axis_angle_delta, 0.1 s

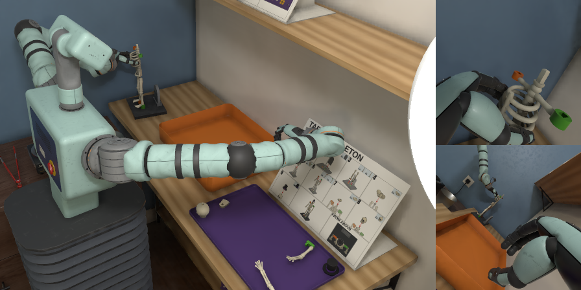R 555 -300 262, 0 50 -87, 0 87 50, 30, tips 13 18 105, 18 61 105, 4 61 105. L 467 555 245, 92 -21 -33, -24 -97 -5, 54, tips 15 -8 104, 20 -74 105, 4 -75 105. Base. Camera -274 -1128 1059, 47 67 -57, 82 -57 2

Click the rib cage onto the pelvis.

right position: 0.1 0.1 0.0; rotation: -1.00 0.05 0.01 0.1; gripper: 3.1; thumb: 0.0 0.0 0.0; index: 0.1 -0.1 0.0; middle: 0.0 0.0 0.0
left position: 0.1 0.1 0.1; rotation: -0.86 0.46 0.22 0.5; gripper: 3.9; thumb: -0.2 -3.4 -0.8; index: -0.3 2.4 -0.3; middle: 0.0 1.3 -0.2
base: 0.0 0.0 0.0
